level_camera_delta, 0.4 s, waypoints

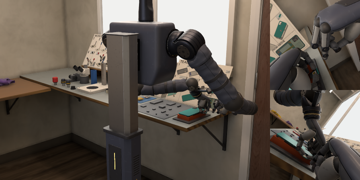R 444 610 1840, -50 70 51, -49 -71 50, 0, tips 21 44 80, 17 47 124, 6 43 74, -10 40 66, -22 39 60. L 398 631 1865, 4 100 0, -71 3 -70, 4, tips 17 -33 107, 18 -59 108, 6 -44 67, -10 -42 59, -21 -40 53. Base. Camera 1479, 0 25 97, 100 1 0

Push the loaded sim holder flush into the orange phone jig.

R500500500t500500500i500500500m500500500r500500500l500500500 L498499501499503501497t500497499i501504499m500500500r500500500l501500501 B500500500
